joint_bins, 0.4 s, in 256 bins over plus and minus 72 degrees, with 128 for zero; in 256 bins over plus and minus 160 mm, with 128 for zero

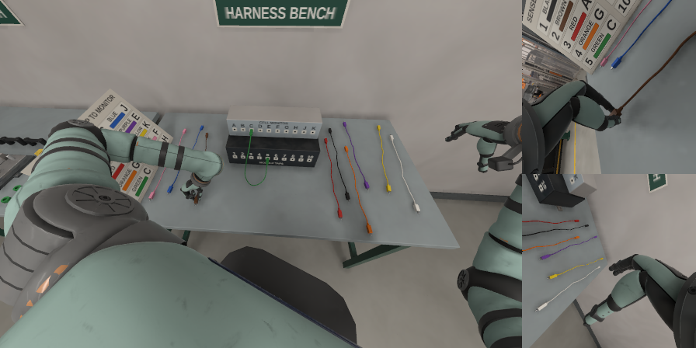R joints 45 24 5 105 69 -131 22, 550 -277 312, 21 -34 -92, 85 52 1, 81, tips 13 -10 103, 18 89 104, 3 90 105. L joints 37 76 -73 116 108 -121 -147, 240 405 34, -14 -9 -99, 51 -86 0, 1, tips 12 -29 105, 13 -49 106, 6 -37 54. Torso joints 358. Base. Head 26 53. Camera 75 34 629, 52 27 -81, 45 -90 -1

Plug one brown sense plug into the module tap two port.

128 128 128 128 128 128 128 255 128 128 128 128 128 128 128 128 128 130 131 128 131 131 126 129 0 128 129 128 128 127 128 128 128 130 128 128 128 128 128 128
